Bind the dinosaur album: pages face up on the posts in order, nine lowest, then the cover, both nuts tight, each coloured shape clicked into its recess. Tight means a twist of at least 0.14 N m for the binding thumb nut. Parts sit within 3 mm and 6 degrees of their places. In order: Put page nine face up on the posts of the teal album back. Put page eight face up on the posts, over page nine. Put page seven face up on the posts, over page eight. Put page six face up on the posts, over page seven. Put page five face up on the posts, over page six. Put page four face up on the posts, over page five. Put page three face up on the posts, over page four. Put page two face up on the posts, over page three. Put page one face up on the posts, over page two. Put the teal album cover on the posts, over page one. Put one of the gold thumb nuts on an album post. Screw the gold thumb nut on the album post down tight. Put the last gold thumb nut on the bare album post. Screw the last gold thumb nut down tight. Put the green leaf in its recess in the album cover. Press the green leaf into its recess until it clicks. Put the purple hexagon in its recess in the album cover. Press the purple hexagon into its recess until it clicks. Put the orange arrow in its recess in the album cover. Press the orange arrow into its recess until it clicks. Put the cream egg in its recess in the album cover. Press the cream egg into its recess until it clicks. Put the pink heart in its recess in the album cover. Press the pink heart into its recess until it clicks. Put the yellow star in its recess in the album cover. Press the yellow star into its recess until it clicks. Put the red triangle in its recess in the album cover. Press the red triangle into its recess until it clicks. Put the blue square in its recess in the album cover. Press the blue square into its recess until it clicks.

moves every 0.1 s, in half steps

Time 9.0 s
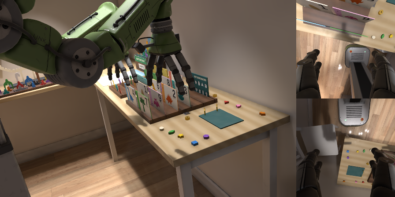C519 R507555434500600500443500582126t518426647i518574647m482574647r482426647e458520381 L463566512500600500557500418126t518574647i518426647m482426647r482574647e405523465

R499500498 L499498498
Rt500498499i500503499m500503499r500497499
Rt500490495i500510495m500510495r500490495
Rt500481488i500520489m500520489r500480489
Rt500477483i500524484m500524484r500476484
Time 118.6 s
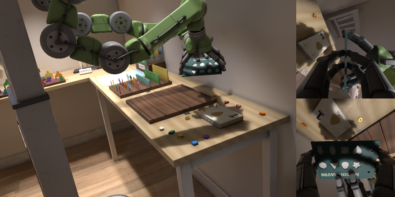C519 R543566505510591539403500525126t519419642i518581642m482581642r482418642e465535464 L545560515512538408490408461000t518508646i518493647m482492646r482507646e465514558

Ri500482506m500479507 Lt500497499i500506498m500505498r500495498
R497500500500502500500t500509504r500521507 L496500501t500501500i500499500m500499500r500501500e498508501
R497502500m500481507 Lt500501500i500499500m500499500r500501500
R496504498t500510504i500484506 L495500504t500502500i500498500m500499500r500502500
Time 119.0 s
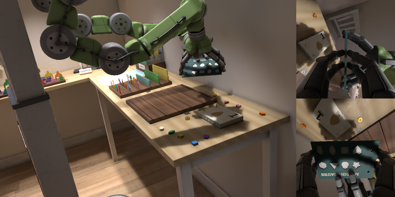C519 R543566505511591540403500526126t519419642i518580642m482580643r482419642e465535464 L545560515512538408490408461003t518510647i518491647m482490647r482509647e465515558

R495508484 L493490521t500502500i500498500m500498500r500502500
R491518469498504501500 L488482543502500499500t500505500i500493500m500495500r500505500
R494526467494514505500 L477478562509510493500t500508500i500490500m500490500r500509500
R502534473489526509500 L464482570520520487500i500492499m500492500
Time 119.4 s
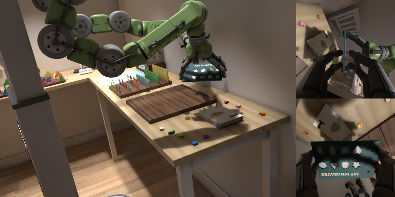C519 R542571499511593536406498533126t519420642i518580642m482580643r482419642e463537463 L542557525509542410485411457016t518516647i518484647m482484647r482515647e464513562

R511538481486536511500 L458492559532528482500m500495500
R516542485484540512500 L452506543539534479500
R518542488484542512500 L452508536542538476500
R518542488484544512500 L449510533542538476500
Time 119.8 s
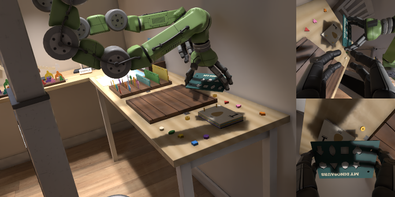C519 R546581496511597522420495560126t519420642i518580642m482580643r482419642e466538464 L533559535498565424460430441022t518519647i518481646m482481647r482519647e460511562

R517540489484544512500 L449508533541538478500
R517540489483544514500 L448510531541538478500
R518542491483544514500 L449510533542538476500
R518544491484542512500e538494516 L448510534542538476500
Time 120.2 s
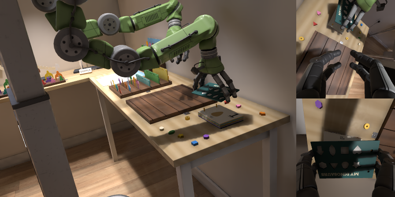C519 R550590493505600507445496583126t519420642i518580642m482580643r482419642e473539467 L522562543494586449434458438022t518519647i518481646m482481647r482519647e452513558

R515544490487534510500 L448510531542538479500
R512546493489526506500 L448512531542538479500
R506548495493516503500 L448514531541538478500
R502544499497510502500e508506504 L451512529539536479500e440538476
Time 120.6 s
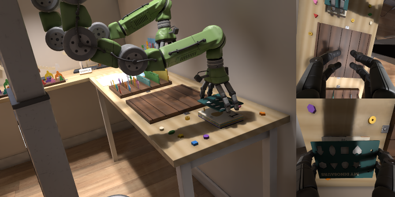C519 R553601491500600500460500592126t519420642i518580642m482580643r482419642e478540469 L512565551500597477414488451022t518519647i518481646m482481647r482519647e440521552

R500538500i500485506r500522508e504510502 L460508524532528485500e451524480
R497532500 L472504517521518491500
R497518500 L485502510511510494500
R498504501
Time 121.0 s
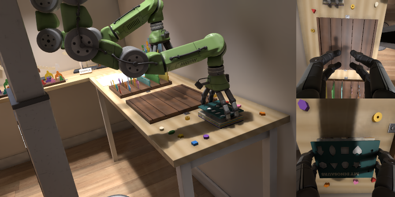C519 R553607491500600500461500592126t519420642i518581642m482580643r482419642e479541469 L508566554505599490408501460022t518519647i518481646m482481647r482519647e432526549

hold
hold
R497498500
hold
R496498498
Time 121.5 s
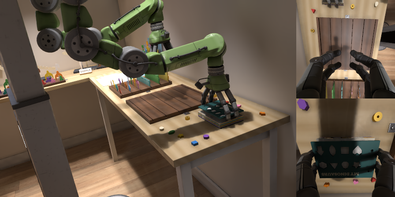C519 R553607491500600500461500592126t519420642i518581642m482581643r482419642e479541469 L508566554505599490408500460022t518519647i518481646m482481647r482519647e432526549

R493502498499500498500
R493502498
R496502498
hold
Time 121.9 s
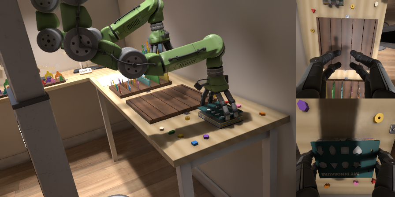C519 R552607491500600500461501592126t519420642i518581642m482581643r482419642e478542469 L508566554505599490408500460022t518519647i518481646m482481647r482519647e432526549

R498500501
R497500502
R496500501
R494500499
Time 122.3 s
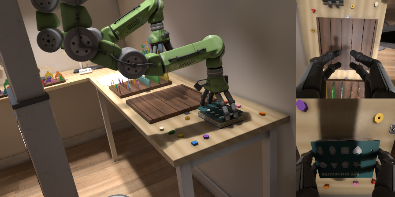C519 R552608491500600500461501592126t519420642i518581642m482581643r482419642e478542469 L508566554505599490408500460022t518519647i518481646m482481647r482519647e432526549

R498500497
R499502498
hold
R498502501
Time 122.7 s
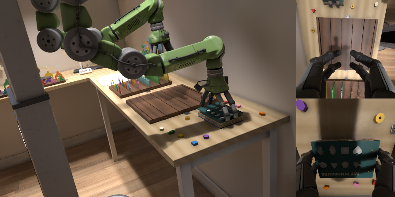C519 R552608491500600500461500592126t519420642i518581642m482581643r482419642e478542469 L508566554505599490408500460022t518519647i518481646m482481647r482519647e432526549

hold
hold
hold
hold
R498504501e503488500
